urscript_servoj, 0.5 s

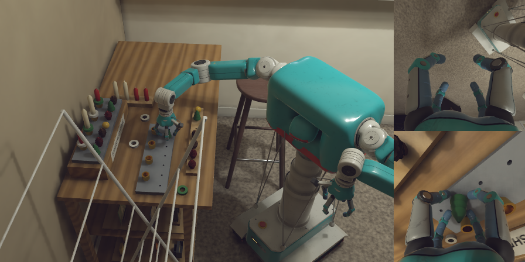R joints 47 63 -31 89 74 -100 61, 499 -420 808, 1 0 -100, 83 -56 1, 47, tips 0 -31 123, 29 0 122, 0 29 123, -30 0 123. L joints 57 91 -26 135 -68 102 -27, 306 337 964, -1 1 -100, 0 -100 -1, 70, tips 0 42 123, 41 0 123, 0 -41 123, -42 0 123. Torso joints 335. Base. Camera 1155 726 2100, -42 -58 -70, -81 58 0
servoj([0.8279, 1.1015, -0.5468, 1.5594, 1.2837, -1.7477, 1.0614]) # right
rq_move(161) # right
set_thumb([0.000, -0.031, 0.123]) # right
set_index([0.029, 0.000, 0.122]) # right
set_middle([0.000, 0.029, 0.123]) # right
set_ring([-0.030, 0.000, 0.123]) # right
servoj([0.9946, 1.5892, -0.4500, 2.3521, -1.1809, 1.7815, -0.4750]) # left
rq_move(114) # left
set_thumb([0.000, 0.042, 0.123]) # left
set_index([0.041, 0.000, 0.123]) # left
set_middle([0.000, -0.041, 0.123]) # left
set_ring([-0.042, 0.000, 0.123]) # left
set_torso([0.335])
set_base([0.000, 0.000, 0.0000])

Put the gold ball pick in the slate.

servoj([0.8865, 1.1412, -0.5468, 1.5740, 1.3413, -1.7967, 1.0777]) # right
rq_move(155) # right
set_thumb([0.000, -0.032, 0.122]) # right
set_index([0.031, 0.000, 0.122]) # right
set_middle([0.000, 0.032, 0.123]) # right
set_ring([-0.032, 0.000, 0.123]) # right
servoj([0.9960, 1.5895, -0.4495, 2.3517, -1.1797, 1.7824, -0.4747]) # left
rq_move(113) # left
set_thumb([0.000, 0.042, 0.124]) # left
set_index([0.042, 0.000, 0.123]) # left
set_middle([0.000, -0.042, 0.123]) # left
set_base([0.000, 0.000, 0.0001])
